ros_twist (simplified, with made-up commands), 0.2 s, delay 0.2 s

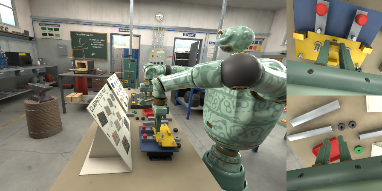R 520 -156 985, 0 0 -100, 100 -1 0, 18. L 505 129 949, 0 1 -100, -2 -100 -1, 21. Base. Camera 633 683 1264, -9 -96 -27, -100 8 5

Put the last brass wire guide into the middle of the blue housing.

right_twist: {linear: {x: 0.000, y: 0.000, z: 0.000}, angular: {x: 0.00, y: 0.00, z: 0.00}}
right_gripper: {position: 0.018}
left_twist: {linear: {x: -0.001, y: -0.001, z: -0.033}, angular: {x: 0.00, y: 0.00, z: 0.00}}
left_gripper: {position: 0.000}
cmd_vel: {linear: {x: 0.000, y: 0.000}, angular: {z: 0.00}}
